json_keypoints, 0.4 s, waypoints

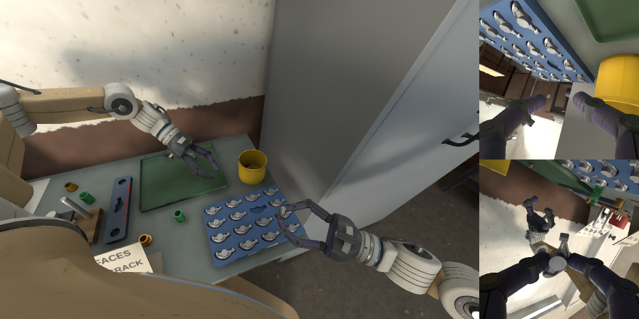R 300 12 963, 2 100 -6, -93 0 -36, 15, tips 0 -16 146, 0 16 146. L 362 248 940, 0 -81 -59, 93 22 -29, 27, tips 0 22 146, 0 -21 147. Base. Head 25 47. Camera 95 35 1347, 62 28 -73, 42 -91 0
{"right": {"points": [297.1, -107.5, 969.9, 316.1, 12.3, 969.5, 283.1, 12.3, 956.9], "thumb": [0.0, -16.4, 145.8], "index": [0.0, 15.5, 146.3]}, "left": {"points": [361.2, 344.3, 1010.6, 383.3, 252.6, 932.8, 339.9, 242.4, 946.5], "thumb": [0.0, 22.3, 146.5], "index": [0.0, -20.9, 146.7]}, "base": [0.0, 0.0, 0.000], "head": [0.431, 0.820]}

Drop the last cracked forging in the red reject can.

{"right": {"points": [304.7, -138.9, 973.4, 326.3, -21.1, 960.7, 306.0, -19.5, 957.4], "thumb": [0.0, -5.1, 141.4], "index": [0.0, 0.5, 140.3]}, "left": {"points": [414.9, 388.9, 1020.2, 438.1, 337.8, 911.4, 391.1, 331.3, 914.9], "thumb": [0.0, 22.7, 146.6], "index": [0.0, -21.6, 146.9]}, "head": [0.428, 0.819]}
